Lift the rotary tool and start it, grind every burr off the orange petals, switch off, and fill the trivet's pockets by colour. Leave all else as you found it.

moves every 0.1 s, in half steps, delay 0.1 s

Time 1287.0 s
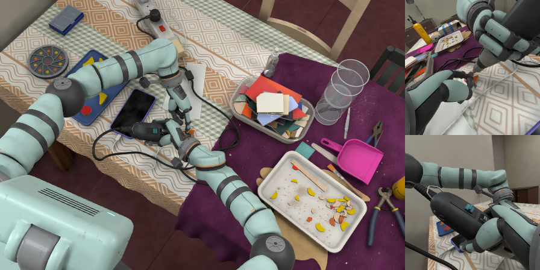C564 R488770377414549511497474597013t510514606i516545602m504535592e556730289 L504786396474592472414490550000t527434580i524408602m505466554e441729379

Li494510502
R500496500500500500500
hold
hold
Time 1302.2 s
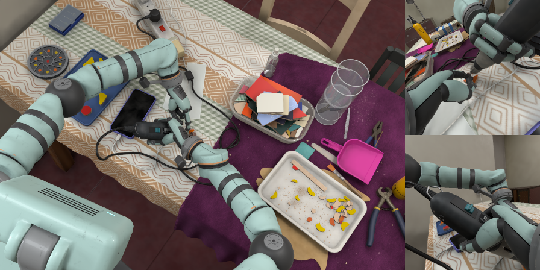C564 R489770378414549509496474597013t510514606i516545602m504534592e555729290 L504786396473592472414490550000t527434580i524408602m505466554e441729379

hold
hold
hold
hold
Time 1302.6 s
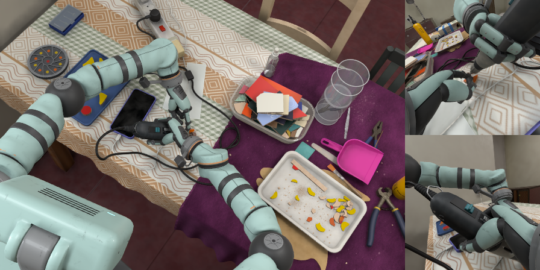C564 R489770378414549509496474597013t510514606i516545602m504534592e555729290 L504786396473592472414490550000t527434580i524408602m505466554e441729379

hold
hold
hold
hold
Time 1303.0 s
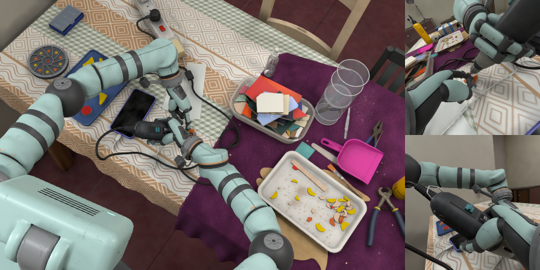C564 R489770378414549509496474597013t510514606i516545602m504534592e555729290 L504786396473592472414490550000t527434580i524408602m505466554e441729379

hold
Li495510503
hold
hold
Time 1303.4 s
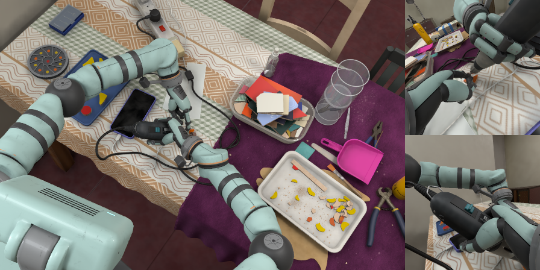C564 R489770378414549509496474597013t510514606i516545602m504534592e555729290 L504786396473592472414490550000t527434580i524408602m505466554e441729379

hold
hold
hold
R502498499 Li494510503
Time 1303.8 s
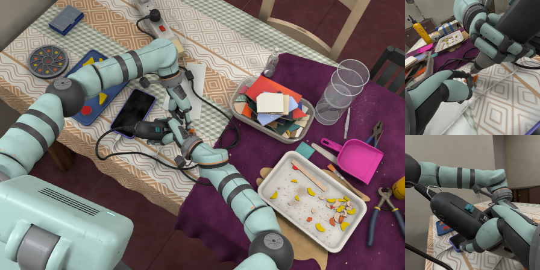C564 R489770378414549509496474597013t510514606i516545602m504534592e555729290 L504786396473592472414490550000t527434580i524408602m505466554e441729379

hold
hold
hold
hold
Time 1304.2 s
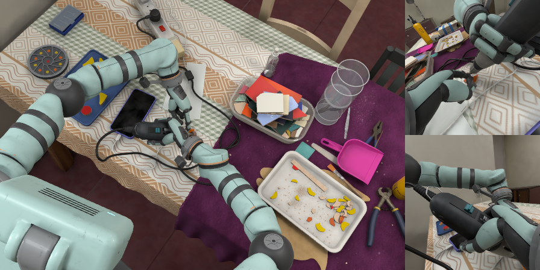C564 R489770378414549509496474597013t509514606i516545602m504534592e555729290 L504786396473592472414490550000t527434580i524408602m505466554e441729379

hold
R501496502
hold
hold
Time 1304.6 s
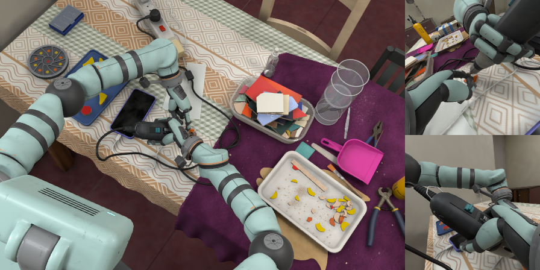C564 R489770379414549509496474597013t510514606i516545602m504534592e555729290 L504786396473592472414490550000t527434580i524408602m505466554e441729379

hold
hold
hold
hold
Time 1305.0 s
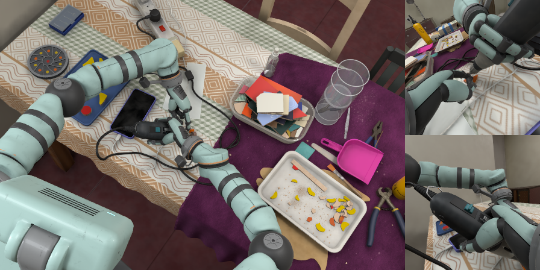C564 R489770379414549509496474597013t510514606i516545602m504534592e555729290 L504786396473592472414490550000t527434580i524408602m505466554e441729379

hold
hold
hold
hold
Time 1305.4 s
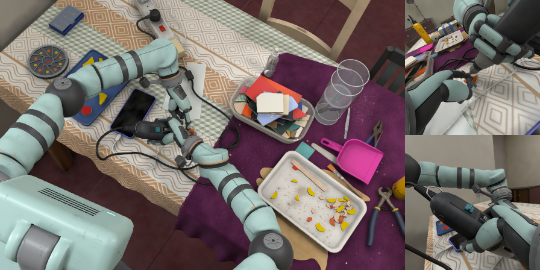C564 R489770379414549509496474597013t510514606i516545602m504534592e555729290 L504786396473592472414490550000t527434580i524408602m505466554e441729379

hold
Li494511503
hold
hold
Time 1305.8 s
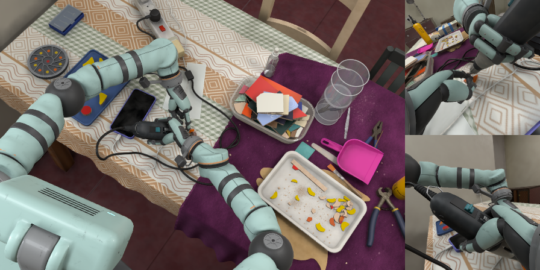C564 R489770379414549509496474597013t510514606i516545602m504534592e555729290 L504786396473592472414490550000t527434580i524408602m505466554e441729379

hold
hold
R502496499
R502496499502498499500
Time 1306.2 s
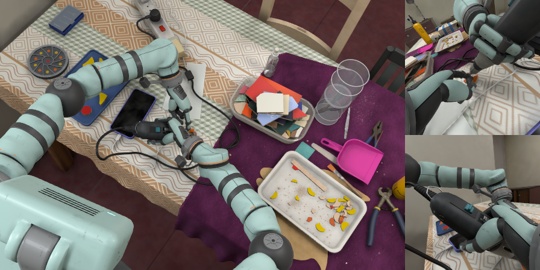C564 R489770379414549509496474597013t510514606i516545602m504534592e555729290 L504786396473592472414490550000t527434580i524408602m505466554e441729379

R503496497502496499500
R500496497500496500500
hold
Li493510503
